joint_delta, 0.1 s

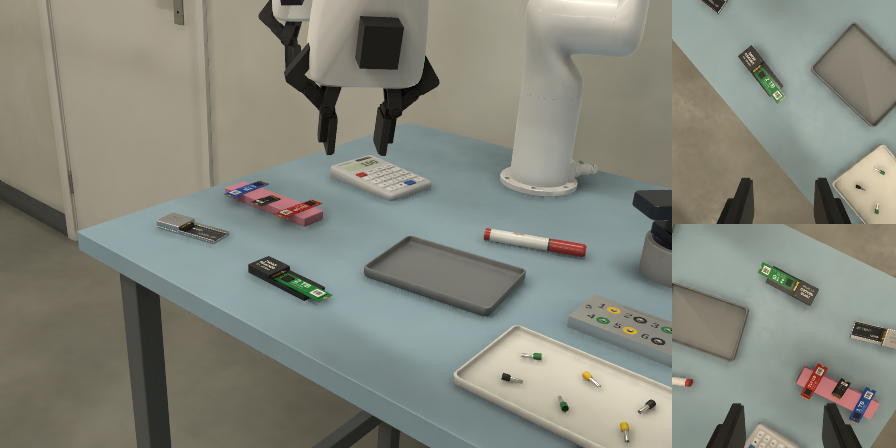R joints 62 -9 -38 122 2 63 -43, 459 -141 246, -2 13 -99, 92 -40 -8, 54. L joints 46 -10 -20 128 7 54 -67, 452 112 235, 4 -20 -98, -100 -2 -4, 43. Camera 569 772 433, -14 -90 -41, -99 14 3

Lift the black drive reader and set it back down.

R508552466497585465337500 L503501491558577397499498
